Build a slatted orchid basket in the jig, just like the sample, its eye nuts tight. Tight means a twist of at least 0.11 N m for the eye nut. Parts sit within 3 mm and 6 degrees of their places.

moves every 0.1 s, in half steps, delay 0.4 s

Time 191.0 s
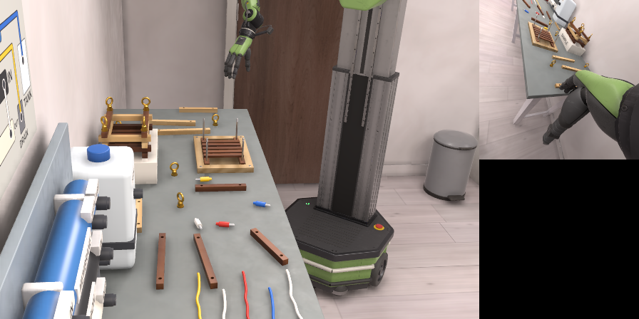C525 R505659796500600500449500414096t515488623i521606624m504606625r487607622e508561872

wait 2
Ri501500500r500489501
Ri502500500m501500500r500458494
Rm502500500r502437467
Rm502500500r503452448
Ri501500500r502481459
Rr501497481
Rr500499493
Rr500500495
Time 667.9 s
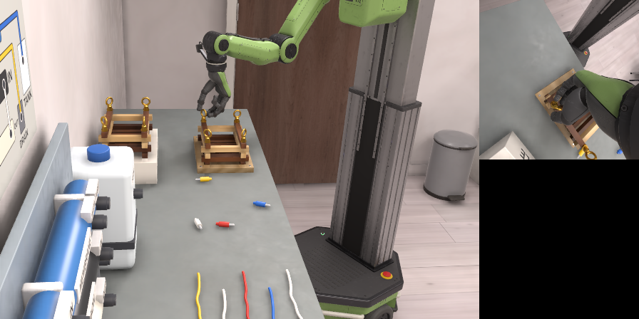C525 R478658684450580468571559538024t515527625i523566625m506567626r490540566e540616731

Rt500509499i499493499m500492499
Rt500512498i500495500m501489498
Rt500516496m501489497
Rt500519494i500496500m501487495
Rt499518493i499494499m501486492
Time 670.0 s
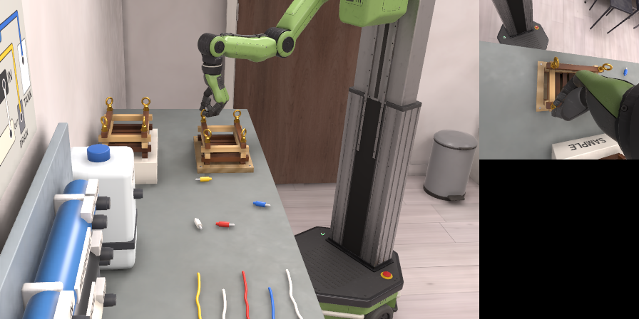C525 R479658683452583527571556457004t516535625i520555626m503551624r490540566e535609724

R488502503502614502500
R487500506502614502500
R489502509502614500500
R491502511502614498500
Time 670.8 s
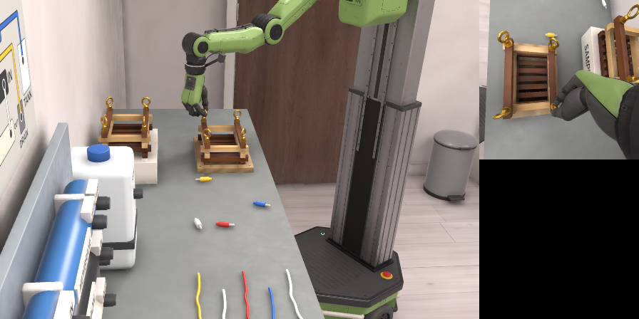C525 R477658682532582548455557432004t516534625i520555626m503551624r490540566e525599724

R505500513502612502500
R507502511500610502500
R509502511500608500500
R511500509500608500500
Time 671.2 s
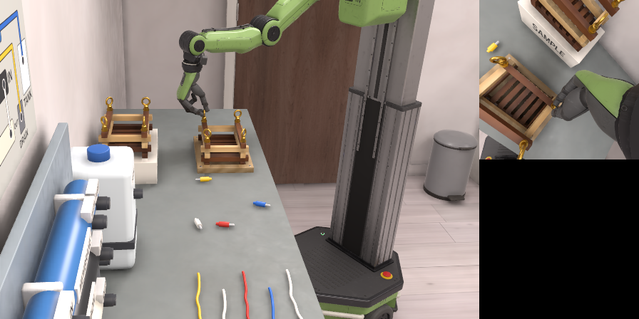C525 R476658683558581510420559487004t516534625i520555626m503551624r490540566e525602728

R513502506498606500500
R514502502496606502500
R514500500496606500500
R512502497496604498500
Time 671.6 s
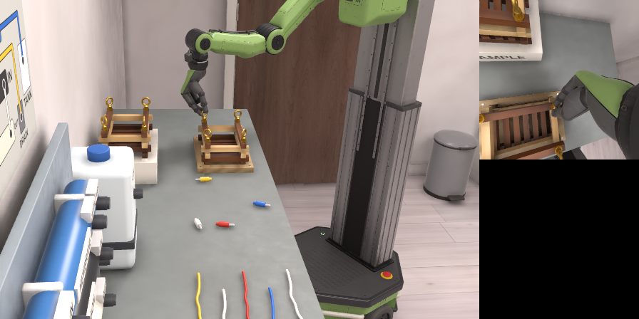C525 R475658684546582466435558549004t516534625i520555626m503551624r490540566e529610733

R513502495496604498500
R513502494496602498500
R511500491496584498500
R507500491496562498500
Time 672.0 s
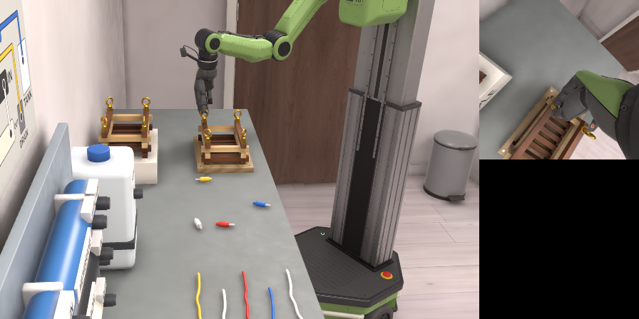C525 R476658685508581442487559580004t516534625i520555626m503551624r490540566e535616736

R503500492498536500500
hold
hold
hold
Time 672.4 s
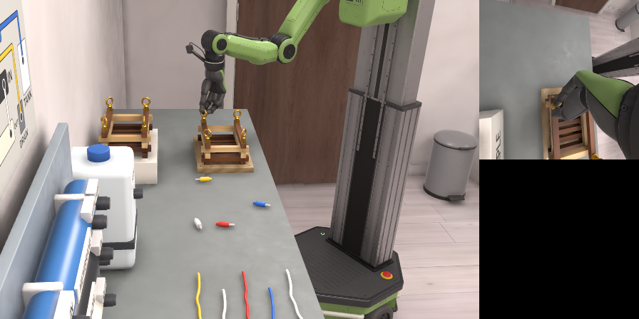C525 R477658685469580448543560567004t515534625i520554626m503551624r490540566e539618734

R498498498500494502500t498503499i501500500m500502501
R498496500500490502500t501500500i500499500m500499500
R502490504500486504500t500499500i499501500m500501500
R503486510500480504500t500498500i499502500m499502500
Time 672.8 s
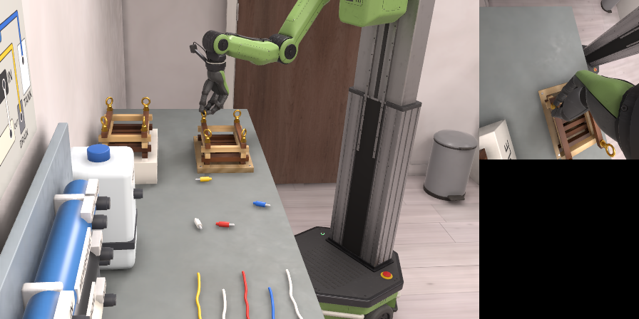C525 R478658685462580454554560559004t515534625i520554626m503551624r490540566e539618734

R499488510502460504500t499496500i499503500m499504500
R493494507503438504500t500493499i500511499m500510500
R485498504506416503500t500495499i502511499m501511501
R482498500508402501500i503507499m502508501
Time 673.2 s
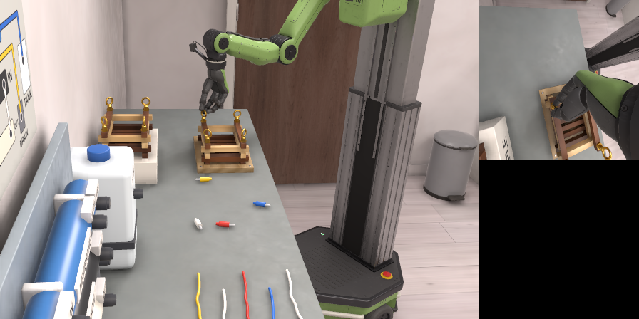C525 R478657686464579450548561563007t516532626i520556627m503552624r490540566e540618734

R480498498506396499500t499500500i503502500m502504501
R481498494506394499500m503502500
R483498490504392498500i501499500
R485498488502392498500
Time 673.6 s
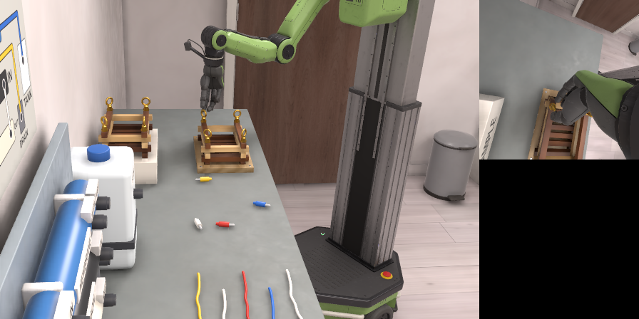C525 R477655687490580441510560579023t516526625i521566626m503563625r490540566e538618737

R488500486502392498500
R490500485500390498500
R494500481500390496500
R498500480498390496500
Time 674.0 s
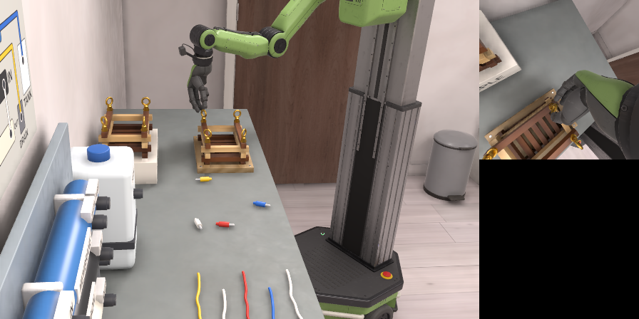C525 R475655685534582454451557566025t515527625i523567626m506566625r490540566e531612735

R502500480496388500500
R508500483496386503500
R512498483496384503500
R516498486496384503500
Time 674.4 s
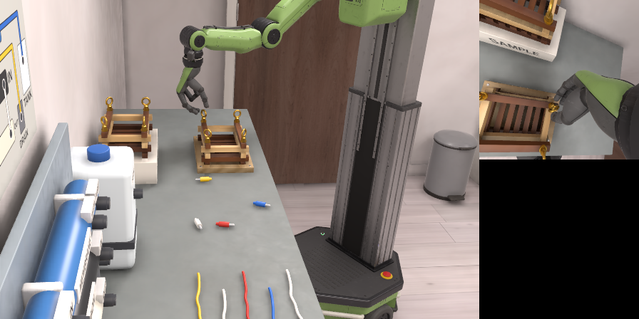C525 R474655683559581494420559512025t515527625i523566626m506566625r490540566e525604730

R518498488498386502500
R519500490500386500500
R519500494500384498500
R520500498500384496500
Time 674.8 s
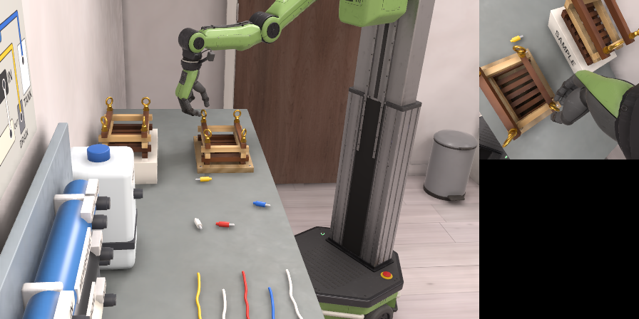C525 R475655682544582537438557447025t515527625i523566626m506566625r490540566e524598725

R520500504498386498500
R517500508496388500500
R516500514496390502500
R512498518496390502500
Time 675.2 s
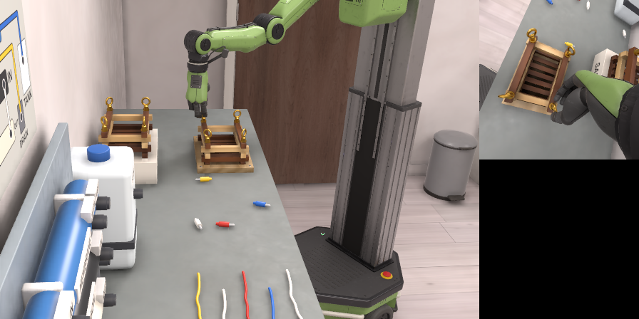C525 R477655681502582557499557418025t515527625i523566626m506566625r490540566e527598721

R510500519496392503500
R506502519496392503500
R502502520497394506500
R496502520497398506500
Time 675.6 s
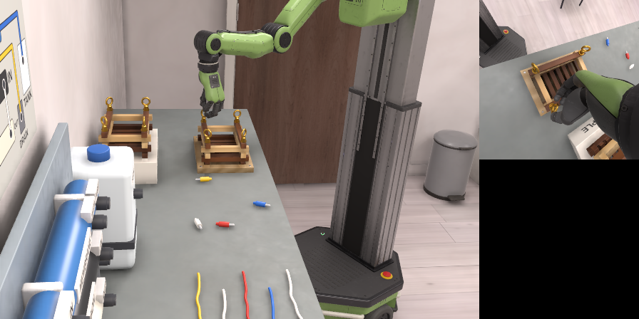C525 R479655682460583538559555441025t515527625i523566626m506566625r490540566e533606723

R492506515499412506500
R489510511502428504500
R487514505502450504500
R488516501500470502500
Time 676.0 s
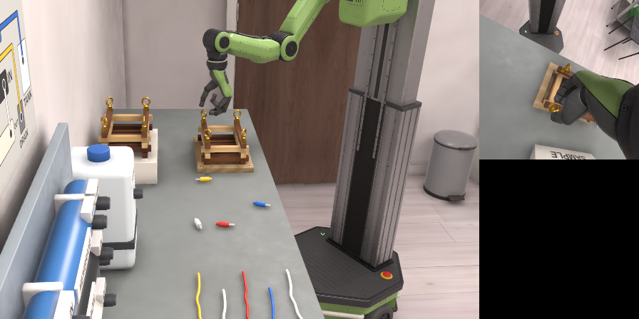C525 R480655684443582495582557498025t515527625i523566626m506566625r490540566e539614728

R492510499500486502500
hold
R498500500500500500500
R500500500
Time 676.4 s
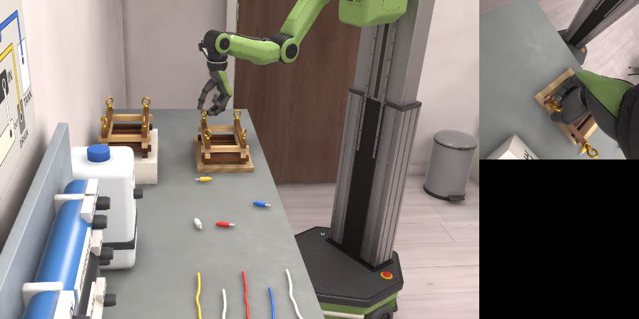C525 R478657685449580470572559535025t515527625i523566626m506566625r490540566e540617731

Rt501509500i498493500m498492501
Rt501512500
Ri499493500m499491500
Rt501507499i499493499m500491498
R500500500t501510498m500489498
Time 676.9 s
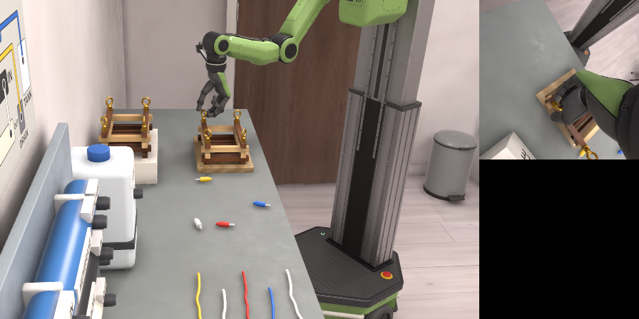C525 R477658685450580468571560538025t515527625i523566626m506566625r490540566e540616732

Rt500513496i499495500m500489497
Rt500516494i500493499m500487495
Rt499516494i500492498m501487493
Rt498518493i500488496m502490494
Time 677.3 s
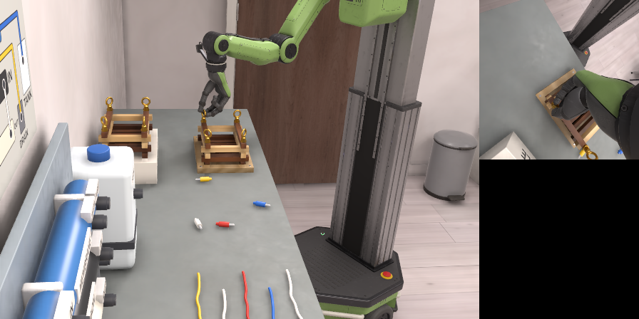C525 R478658685450580468571560538008t516535626i521558626m504558627r490540566e540617732

Rt498521492m502493495
hold
hold
R498500498500518500500
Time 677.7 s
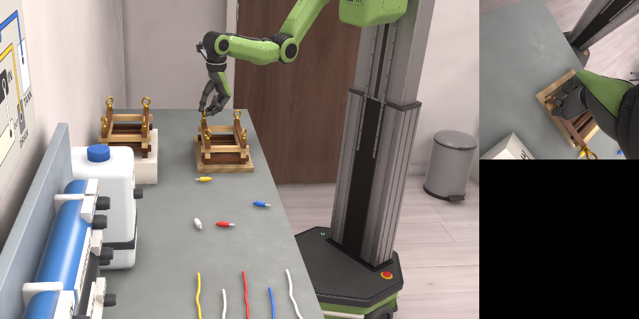C525 R478658685450580468571559538005t516535625i521557627m503554626r490540566e540617732

R498500496500542498500
R499500492500570498500
R499500490500592498500
R497500488502604496500
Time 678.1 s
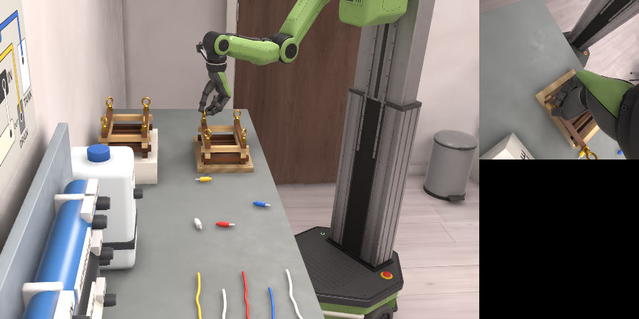C525 R478658685450581468571559538005t516535625i522556626m504554625r490540566e540616732

R493500489502606496500
R491500489504608497500
R491502491504608497500
R489502493504610499500
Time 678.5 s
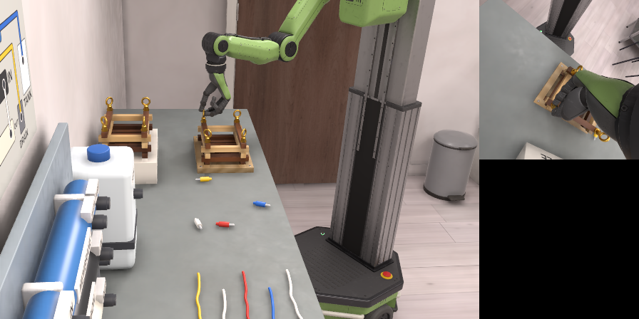C525 R478658684443582494582557502005t516535625i522555626m504554625r490540566e539614729

R486502496504610499500
R486502498504610500500
R486502500502612502500
R485500504502614502500
